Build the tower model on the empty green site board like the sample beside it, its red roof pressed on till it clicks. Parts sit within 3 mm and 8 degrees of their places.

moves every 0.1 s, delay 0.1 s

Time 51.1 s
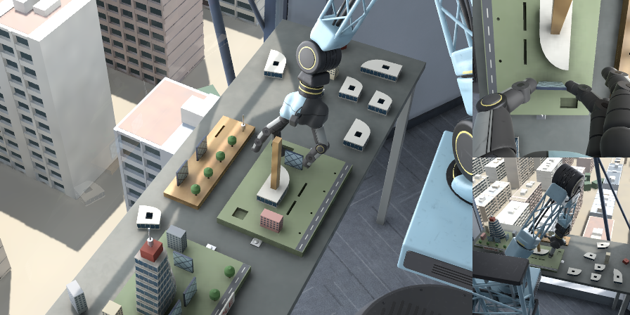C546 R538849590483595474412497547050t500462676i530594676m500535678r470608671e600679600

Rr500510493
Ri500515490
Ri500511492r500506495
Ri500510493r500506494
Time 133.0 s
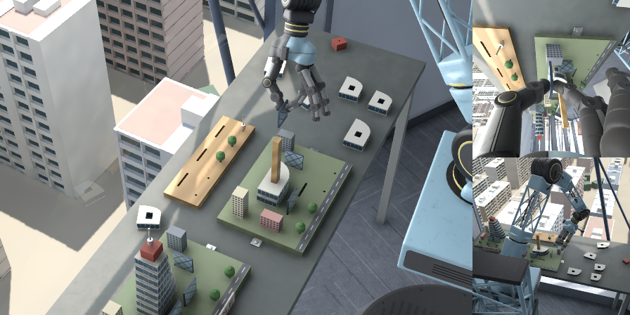C546 R532823608487589456590492458000t500487675i530600674m500510678r470594676e580673579

R517501447e514483480
R517506447
R517518449
R515531453499499500500
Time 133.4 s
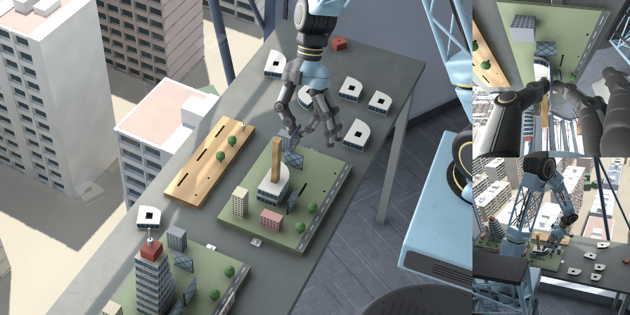C546 R539825586488589456590492458000t500487675i530595676m500510678r470594676e585666571

R512541463
R508541477
R504531489
R501517497
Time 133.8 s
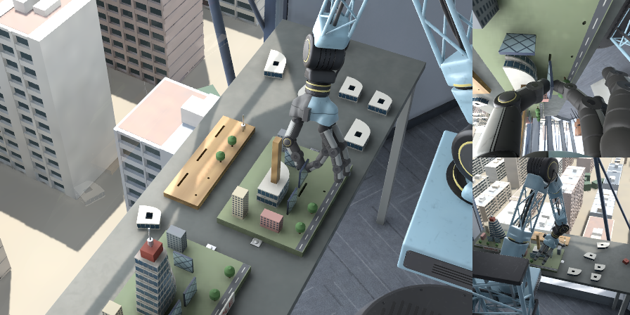C546 R544842573488588455591491459000t500487675i530595676m500510678r470594676e579672577

hold
R500501500
hold
hold
R499500500
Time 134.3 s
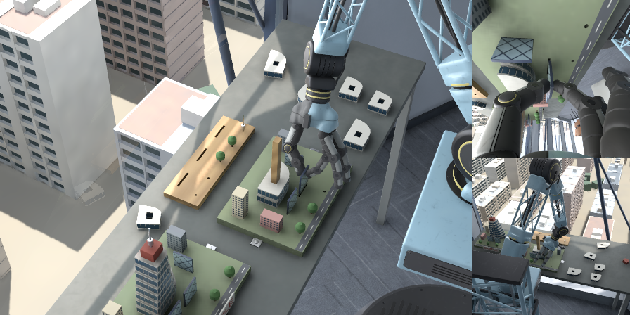C546 R544844573488588455591491458000t500487675i530595676m500510678r470594676e578673578

R499501499499500500500
R499503499
R500505500499500500500
R500506500
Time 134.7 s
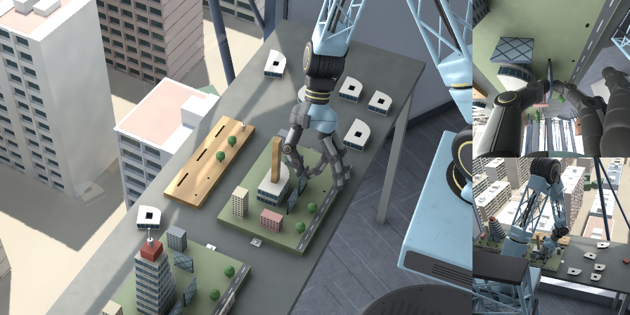C546 R544844572488588454591491459000t500487675i530595676m500510678r470594676e578674579

R500506500
R500504500
R500502500
hold
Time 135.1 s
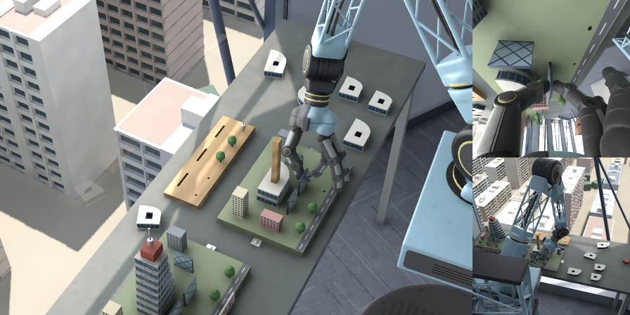C546 R544847572488588454591491459000t500487675i530595676m500510678r470594676e577676581

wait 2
R501502500
R501503500t500505498m500492497
R500504500t500502499m500497499
R500504500t500499500m500501500
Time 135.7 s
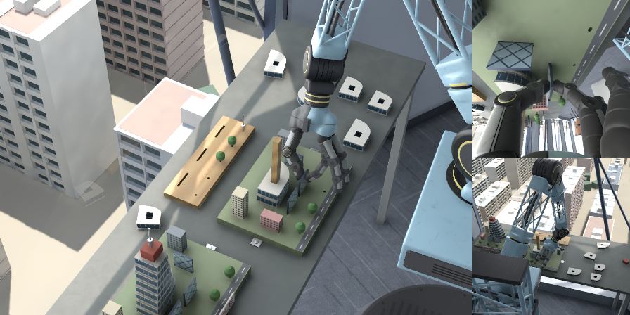C546 R544847572488588454591490459000t500487675i530595676m500510678r470594676e576676581

hold
Rt500499500m500501500
Rt500499500
Rt500497500i500502499m500503500r500502499
Rt500493500i500511494m500506500r500511495
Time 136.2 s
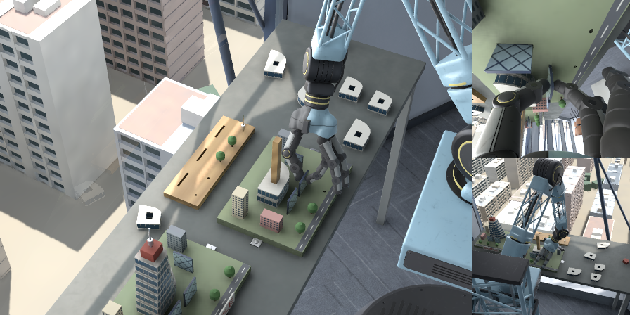C546 R544848572488588454591491459004t500485676i530595676m500512678r470594676e576677582

Rt500494500i500517491r500520489
Rt500497500i500517490
Rt500499500i500515490r500515490
Ri500513490r500511492
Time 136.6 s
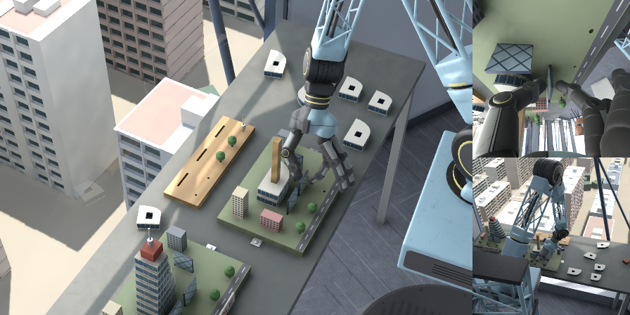C546 R544848572488588454591491459015t500480676i530612667m500518678r470612666e576677582

Ri500510492r500510493
Rr500506495
hold
R500499500r500502498
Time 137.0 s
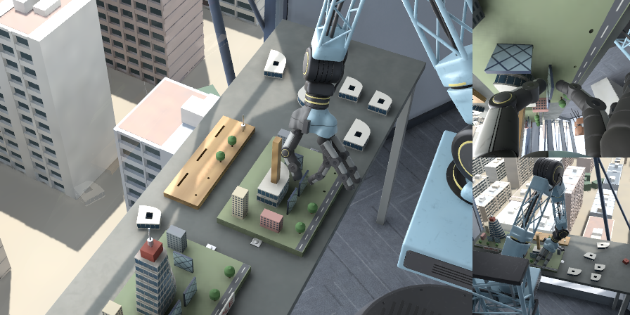C546 R544848572488588454591491459015t500480676i530623658m500518678r470623659e576677582

R500494500i500501499
R500486501
R499474504
R498467511501499500500
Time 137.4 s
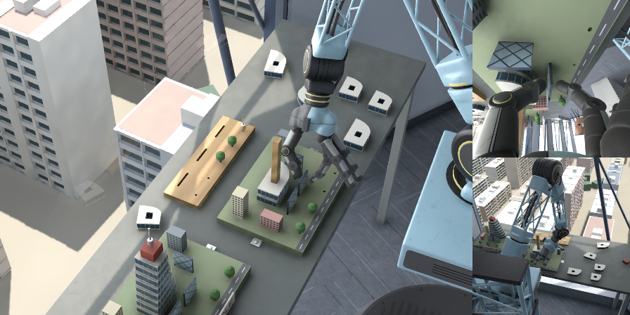C546 R544846573488588454591491459015t500480676i530624657m500518678r470625657e577675580

R497474526502498500500
R495486542504497499500t500498500m500502500
R493496554504497498500t500495500m500505500e497507509
R493499557505496498500t500492500m500508500
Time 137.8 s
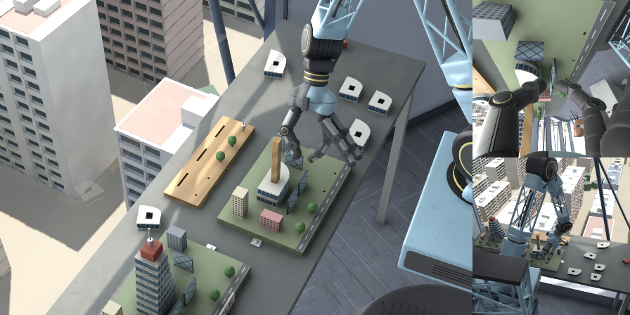C546 R543836582489589456591492460016t500479676i530625657m500519678r470625657e580670574

R494500558506496499500t500489500m500510500
R493500558506496499500t500488500m500511500
R492500559506496499500t500488500m500512500
R493500559506496499500t500488500m500512500
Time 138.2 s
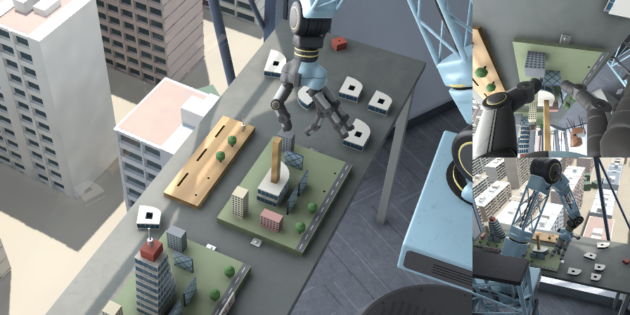C546 R540835606493592462593492465037t500469676i530625657m500529678r470625657e578674579

R493500559506496500500t500488500m500512500
R493500558506496500500t500490500m500509500
R493500558506497500500
R493500558507497500500e495518519
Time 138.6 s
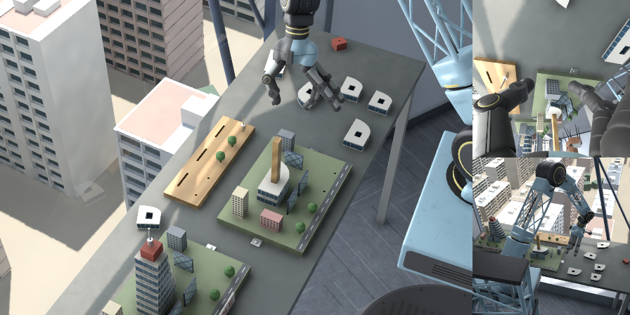C546 R537835630496595469595494470064t500456676i530625657m500543678r470625657e574681586

R493500557507496500500e496519520
R493500558507496500500
R493501558506496500500
R493502558505497500500
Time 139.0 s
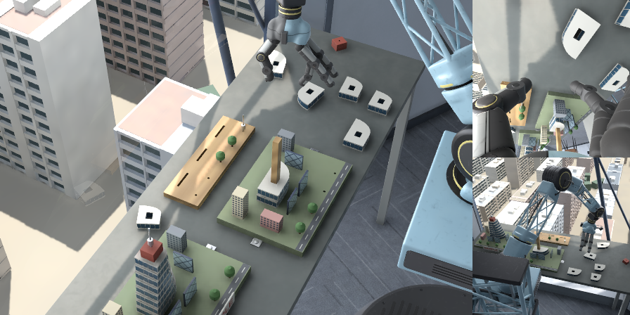C546 R534835654498597476597496475069t500453676i530625657m500545678r470625657e572689594

R494509559
R494518558
R493529555
R494536551501500501500e502554537
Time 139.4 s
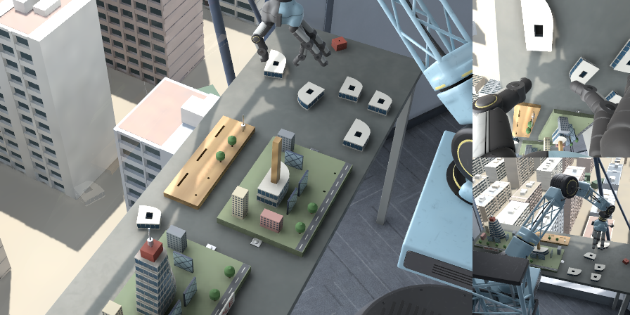C546 R531838678499598480597496478069t500453676i530625657m500545678r470625657e569704605

R495531537e505543530
R498521523e505527518
R498508509
hold
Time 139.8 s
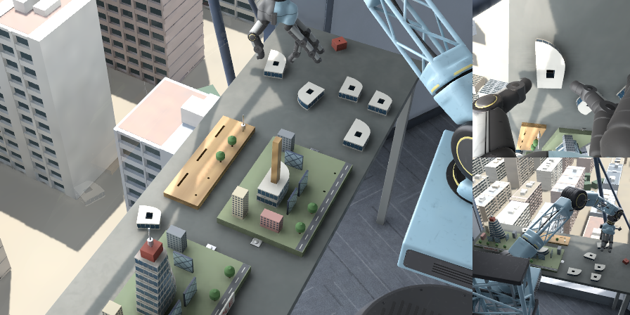C546 R529850694499598480597496478069t500453676i530625657m500545678r470625657e569722617

R499500500
hold
hold
hold
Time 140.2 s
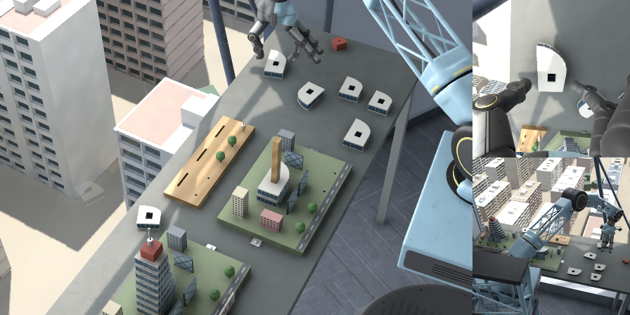C546 R529851695498598481597497478069t500453676i530625657m500545678r470625657e570723618

R501500499
R502501499
R502505500
R501510500
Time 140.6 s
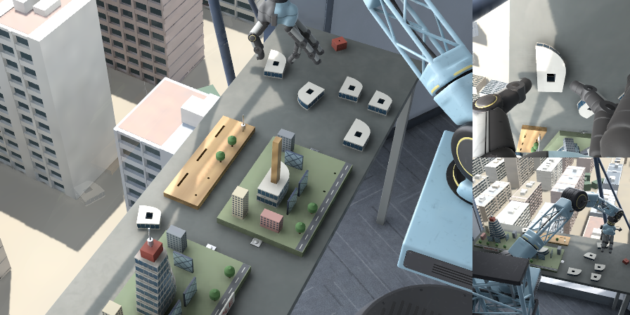C546 R529851695498598481597497477069t500453676i530625657m500545678r470625657e570722618

R500516500
R500518500t500502500m500498500
R500514500t500505500m500495500
R500508500t500509500m500491500
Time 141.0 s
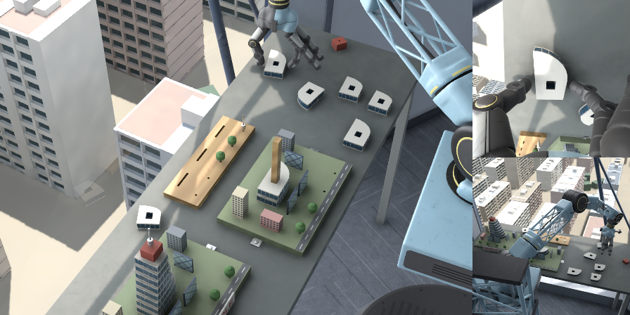C546 R530857695499598481597497478068t500453676i530625657m500544678r470625657e569726619

R500502500t500511500m500489500
Rt500502500m500498500
Rt500505499i500497503m500493498r500497503
Rt500507498i500493506m500489497r500493506
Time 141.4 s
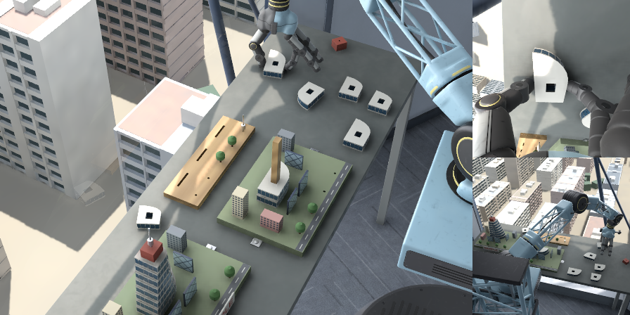C546 R529858695498598481597498478054t500459676i530625657m500537679r470625657e569727619

Rt500509498i500493506m500488497r500493506
R501496499i500492506r500492506
R501488499i500492506m500489498r500492506
R500471499i500492506r500492506
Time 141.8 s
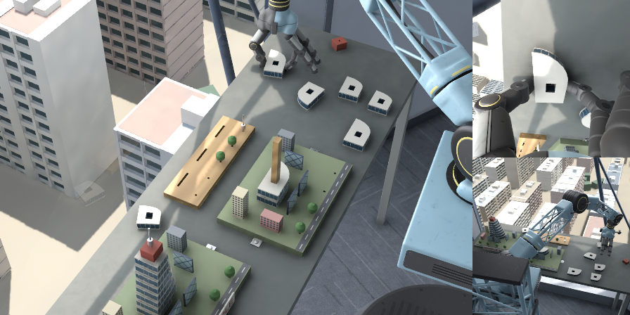C546 R530857695498598481597498477051t500460675i530616664m500535678r470616664e569727619

R500456497i500492505r500492505
R499446486500501500500t500508499i500492505r500492505
R499443472500502499500i500492505r500492505
R498444460500503499500i500492505r500492505
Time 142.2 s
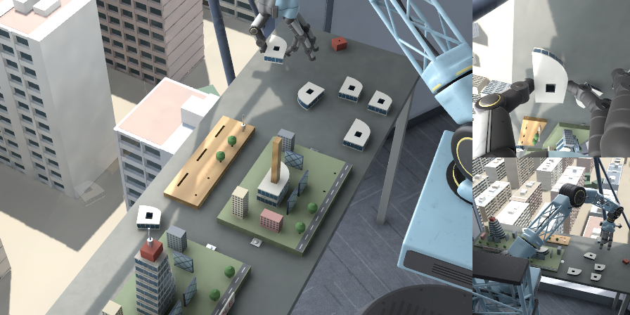C546 R529840691498598481597498476051t500461675i530606670m500535678r470606670e570716614

R498446453500504500500i500493504r500492504e508443461
R498448449499504500500e511445459
R498447447499504499500e512448456
R498446446499503499500i500498501r500497501
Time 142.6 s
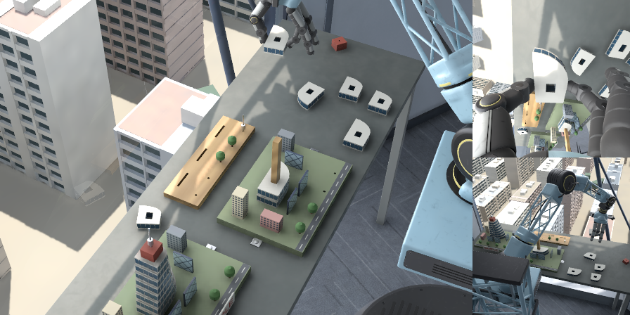C546 R529818672497598482596498471051t500461676i530599675m500535678r470597675e573692598

R497445445499503500500
R498449444499504500500
R497458443499504499500
R497471442499504499500
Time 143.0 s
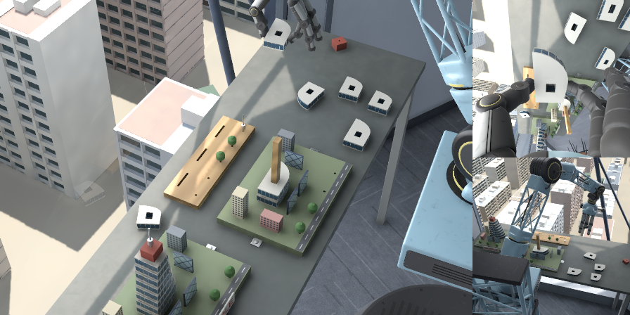C546 R528797650496598483594498466051t500461676i530598676m500535678r470595676e580672578

R497485442499504500500
R498495441499504500500
R498499441498504499500
R497499441499504499500
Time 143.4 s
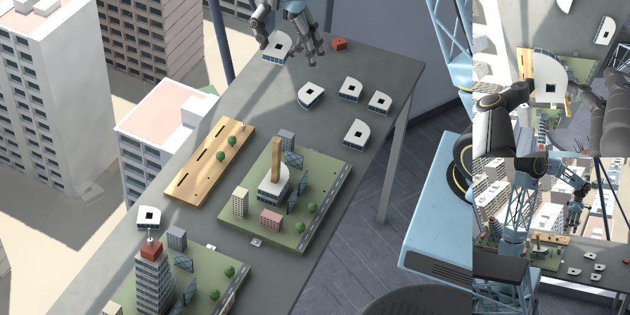C546 R527792626495598483592498461051t500461676i530598676m500535678r470595676e586661561

R497500442499504500500
R498500442499503500500
R498500442499503500500
R498503442
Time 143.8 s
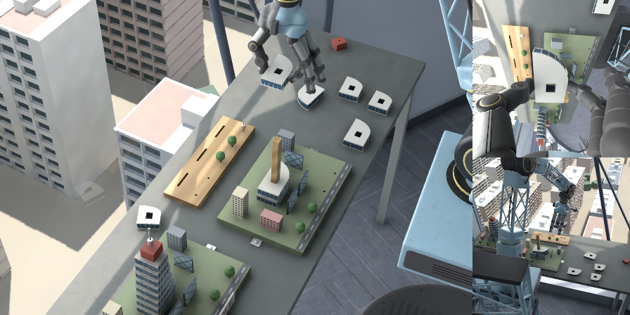C546 R526792602494598482590498456051t500461676i530598676m500535678r470595676e592655549

R498509442
R497519444
R497530446
R498531455e493502497
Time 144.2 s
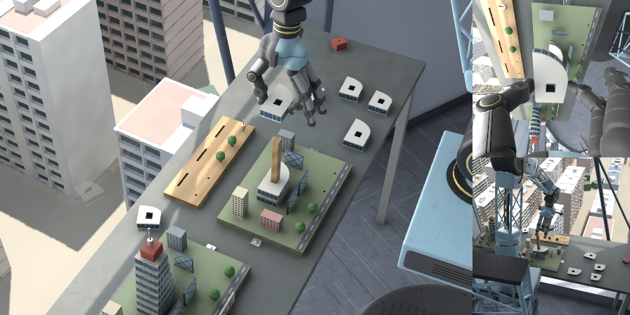C546 R525797579494598482589498455051t500461676i530598676m500535678r470595676e597652539

R499523470e493502501
R500512485
hold
hold
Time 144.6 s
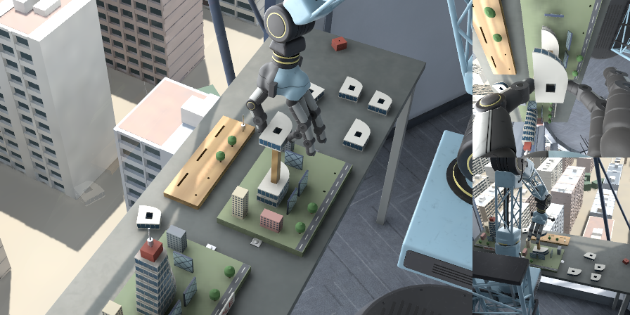C546 R525806568494598482589497455051t500461676i530598676m500535678r470595676e594652539

hold
hold
R500501500
R500502499501500500500
R500504500
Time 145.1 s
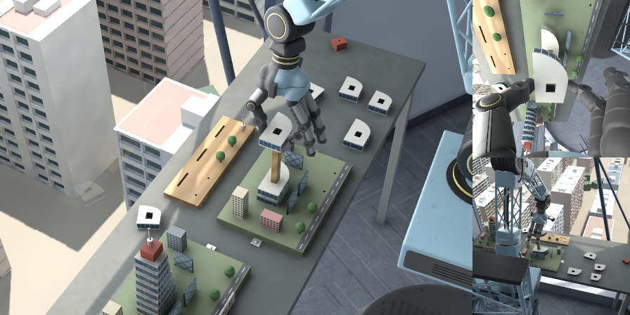C546 R525806568494598482589497455051t500461676i530598676m500535678r470595676e594652539

R500505500
R500505500
R501503500
hold
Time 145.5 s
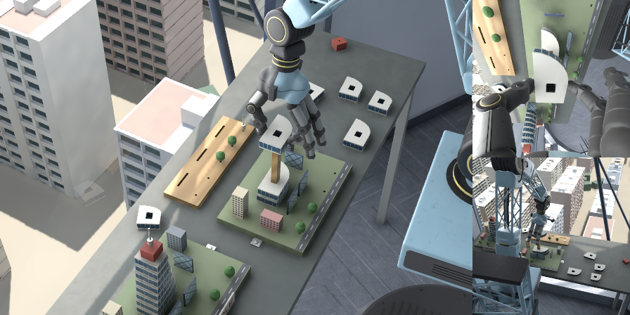C546 R525808567494598483589498455051t500461676i530598676m500535678r470595676e593653539

R500500500
hold
hold
R500502500
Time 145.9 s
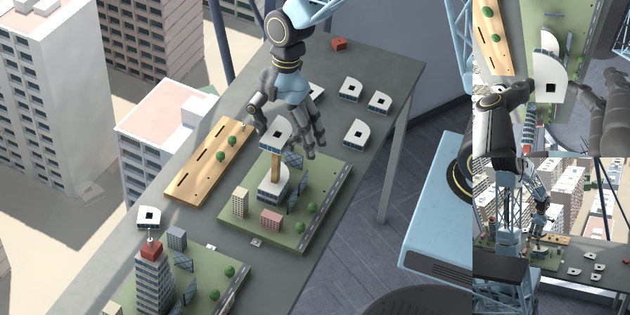C546 R525808567494598483589498455051t500461676i530598676m500535678r470595676e593653539

R500506500
R500514500
R500520500
R501525501497500502500
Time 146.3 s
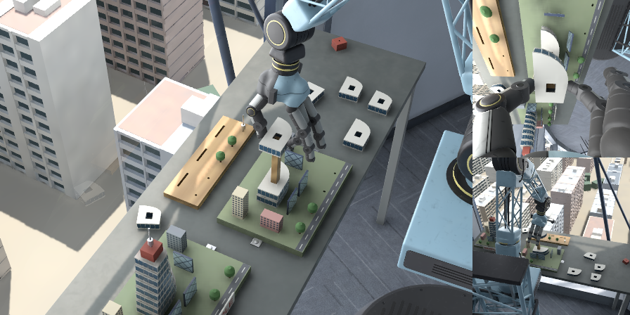C546 R525812567494598483589498455051t500461676i530598676m500535678r470595676e589654541

R501527502493500504500
R502528502488500506500
R501528502486500507500e483519539
R501528502485500508500e484522544
